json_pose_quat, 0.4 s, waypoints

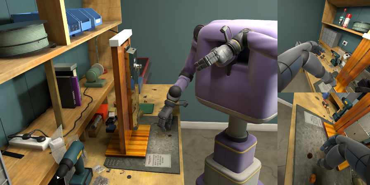R 380 -207 55, -3 -1 -100, 100 6 -3, 28, tips 17 19 105, 26 62 107, 7 62 107. L 422 38 473, 43 -69 -58, -87 -50 -4, 83, tips 17 11 104, 26 -92 107, 7 -92 107. Camera 1137 591 718, -54 -75 -38, -80 60 -5
{"right": {"position": [0.380, -0.207, 0.055], "rotation": [0.009, -0.685, -0.729, 0.014], "gripper": 0.028, "thumb": [0.017, 0.019, 0.105], "index": [0.026, 0.062, 0.107], "middle": [0.007, 0.062, 0.107]}, "left": {"position": [0.422, 0.038, 0.473], "rotation": [0.214, 0.764, -0.453, 0.406], "gripper": 0.083, "thumb": [0.017, 0.011, 0.104], "index": [0.026, -0.092, 0.107], "middle": [0.007, -0.092, 0.107]}}

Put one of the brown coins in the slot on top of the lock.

{"right": {"position": [0.374, -0.187, 0.017], "rotation": [0.008, -0.685, -0.728, 0.013], "thumb": [0.017, 0.018, 0.105]}, "left": {"position": [0.422, 0.039, 0.473], "rotation": [0.214, 0.764, -0.453, 0.407]}}
